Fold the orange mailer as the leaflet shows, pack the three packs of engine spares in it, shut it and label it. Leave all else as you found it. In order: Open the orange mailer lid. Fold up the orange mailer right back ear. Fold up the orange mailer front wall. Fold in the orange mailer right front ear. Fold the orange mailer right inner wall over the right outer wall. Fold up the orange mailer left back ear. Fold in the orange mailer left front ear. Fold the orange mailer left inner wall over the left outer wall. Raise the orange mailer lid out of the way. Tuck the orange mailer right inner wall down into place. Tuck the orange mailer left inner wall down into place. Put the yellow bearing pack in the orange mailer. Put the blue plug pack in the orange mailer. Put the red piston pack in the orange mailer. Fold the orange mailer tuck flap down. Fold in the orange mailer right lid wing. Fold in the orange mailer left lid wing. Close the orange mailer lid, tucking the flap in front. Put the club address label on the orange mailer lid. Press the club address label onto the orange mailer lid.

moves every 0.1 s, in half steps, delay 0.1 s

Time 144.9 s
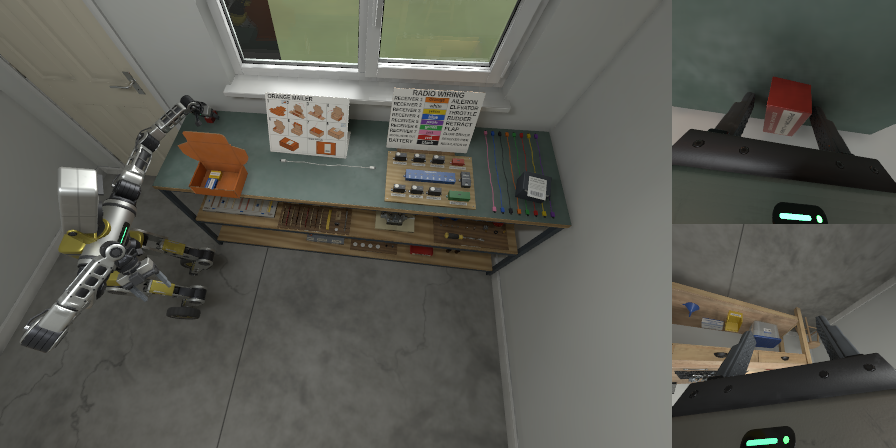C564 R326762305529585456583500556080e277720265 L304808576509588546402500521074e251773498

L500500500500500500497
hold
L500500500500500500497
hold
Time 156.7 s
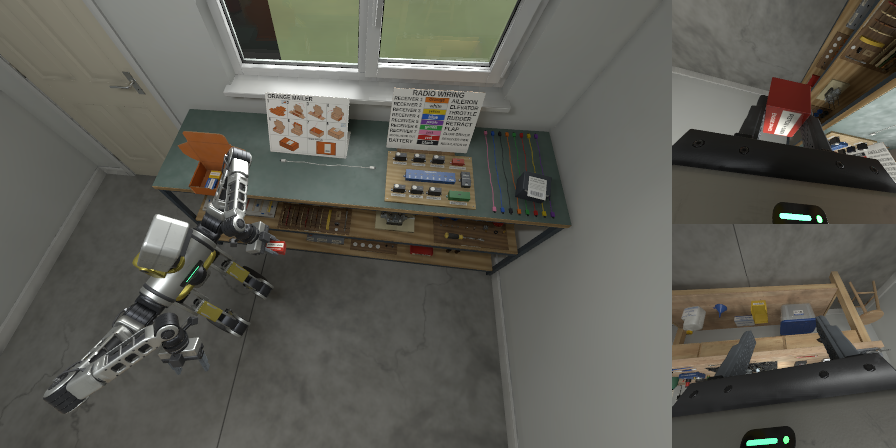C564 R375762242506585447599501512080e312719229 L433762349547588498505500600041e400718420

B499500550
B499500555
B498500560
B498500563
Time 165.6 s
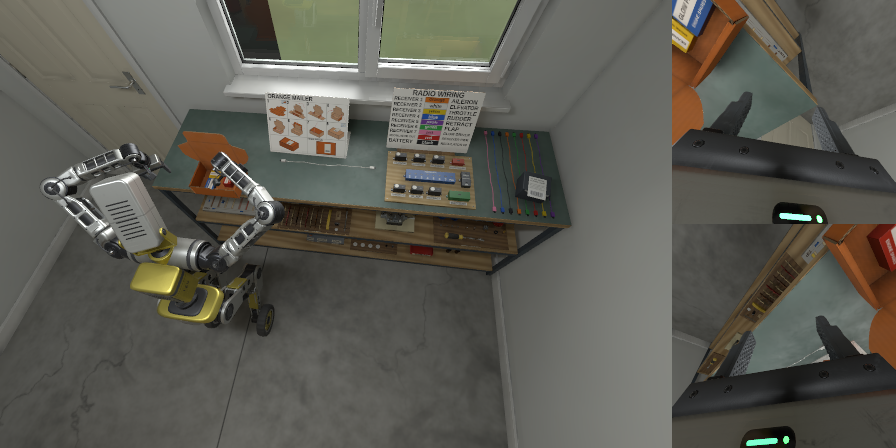C564 R392772430517597518427500569080e432730370 L282772447490597521410500456080e226722398

L500500500
R501500508497510510497 L508492506493490492497
R499498522490528527500 L523480517480474473500
R499498532486540537497 L535472528471464459500
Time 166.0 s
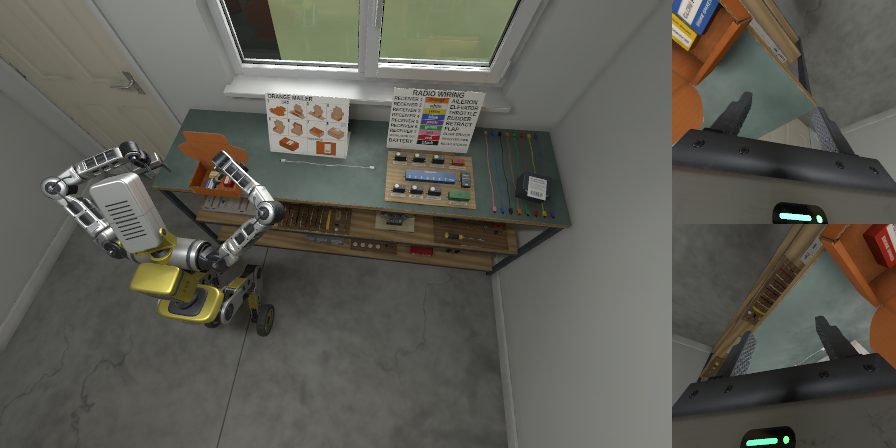C564 R392772432512598515432497573077e433730370 L284771448493598517413503451077e227722398

R498496537487542541497 L540470530469460454497
R498494535487544541497 L540466530469460456500
R499494534487544541497e501512515 L540464530469460456497
R498496537486542539497 L541464532469462456500
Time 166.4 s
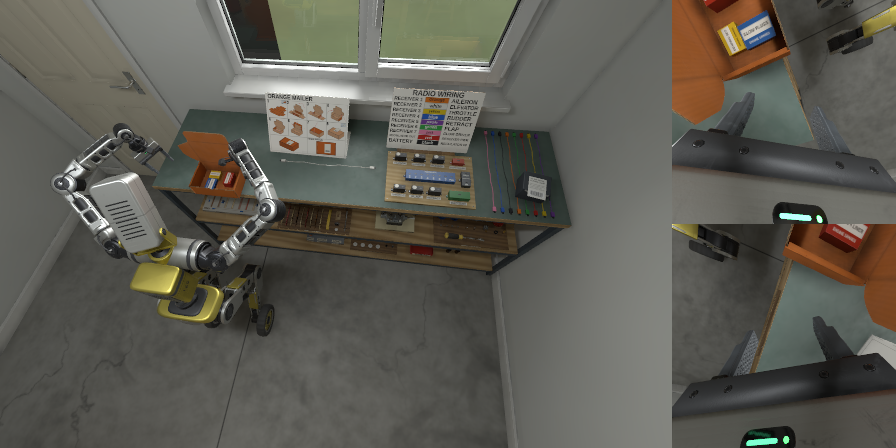C564 R391771439485599505461490592071e432734374 L292764454525597496435513425071e230726404

R499494539486542539497 L540464535469462456497
R499494539487544541497 L540464535469460456500e507520519
R496494537487544541497 L538464535469460456497e501520515
R496496544489538536497 L538466542471464459500e507522521
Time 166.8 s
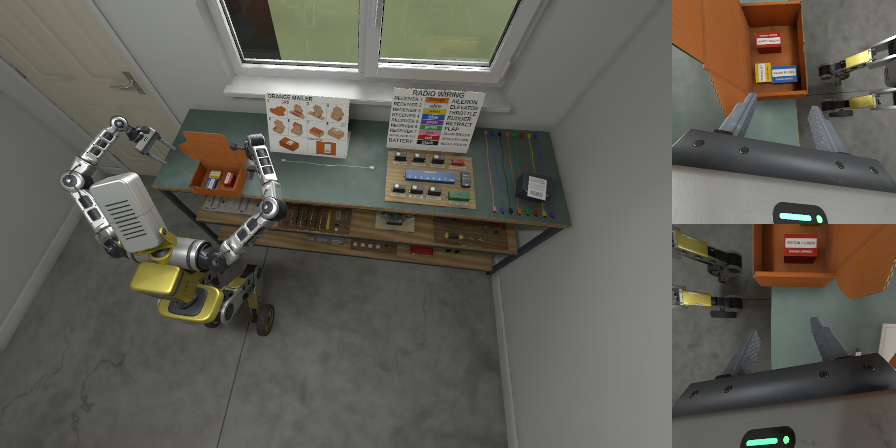C564 R391770448457590504496494600065e433737378 L301756462558580487465510407065e232730410

R497502558492528526497 L537470550475470464497e518520526
R496508567495516515497 L536478559485480476500
R494512568498506505497 L532488567494490489497
R494514566501500502497 L531496570
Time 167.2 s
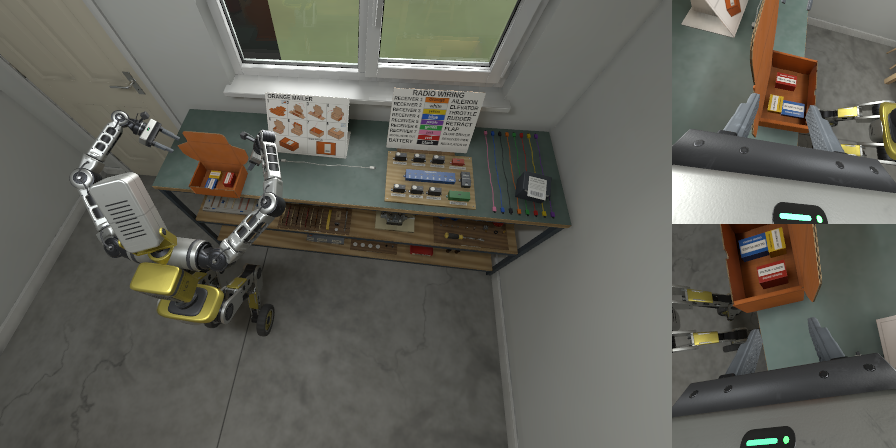C564 R390771461443582508515500599059e430741384 L309750474577563488485500401059e236734415

R496512544500500500497 L523500547500500500497
R498506518500500500497
R500498500502500499497 L498496501502500499497
R499498498502500499497
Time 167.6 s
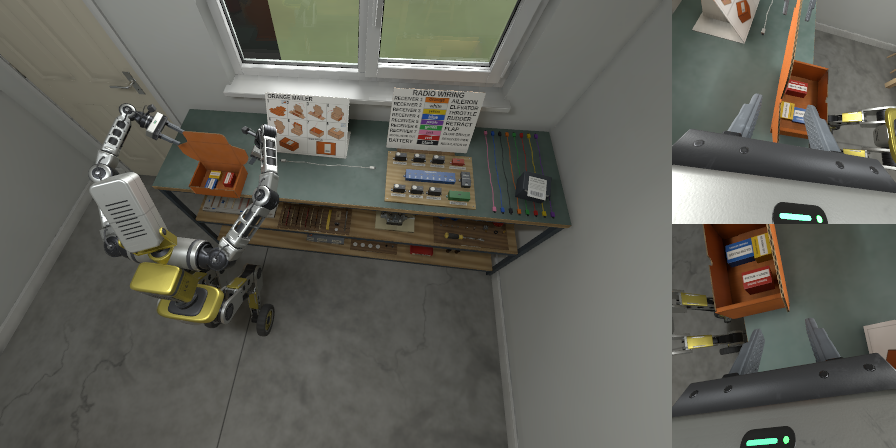C564 R390773468443582508515501599053e422743393 L313750481577563488485500401053e250737422

R502500499500502500497 L499500503500498500497
hold
R500500500500500500500 L500500500500500500497
hold
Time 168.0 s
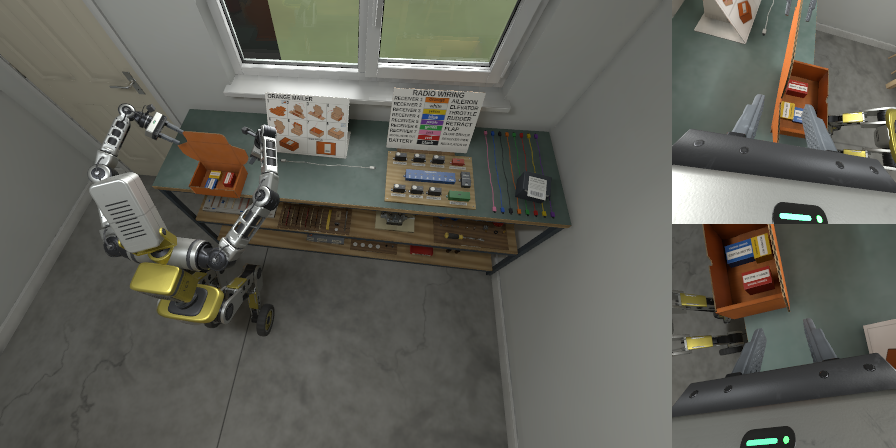C564 R390772468443582509515500599050e423743393 L312750482577563489485500401047e250737422

R498500501500500500490 L502500499500500500493
R483504506 L518500498
R463508515 L542500498
R454514519 L556502497
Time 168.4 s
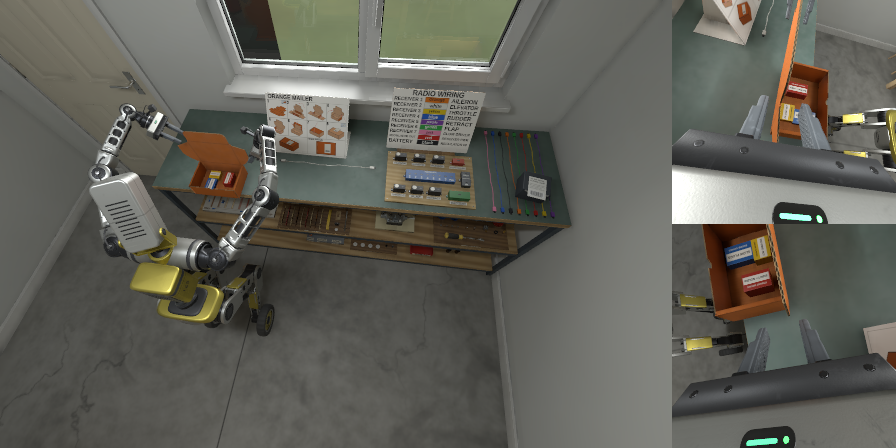C564 R387773469443582509515500599040e422743393 L315749481577563489485500401040e251737422

R454514519500500500460 L554500498500500500460
R468508511 L537500497
R487502505
hold
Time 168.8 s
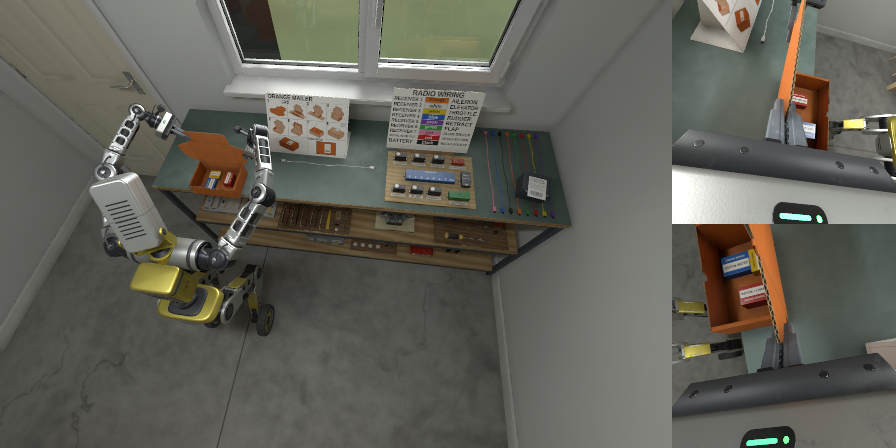C564 R380775472443582509516500599002e418744397 L324749481577563489485500401002e256737423

hold
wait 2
L508502497516500498500
L506504494537500495500e431480474
R492500501e496492499 L505508490549500493500e415482464
